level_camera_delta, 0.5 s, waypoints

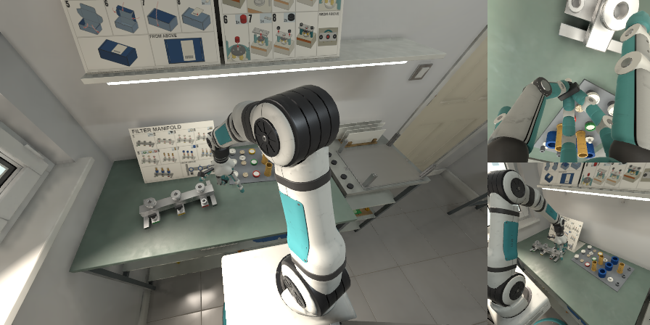R -90 675 479, 0 100 0, 30 0 95, 9, tips 0 -12 147, 102 -33 139, 8 10 147, -7 10 147, -98 -32 140. Base. Camera 817, 0 75 66, 100 0 0

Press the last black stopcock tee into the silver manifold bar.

R412505447500433500491t500506497i502499499m498496498r503496497l500500500
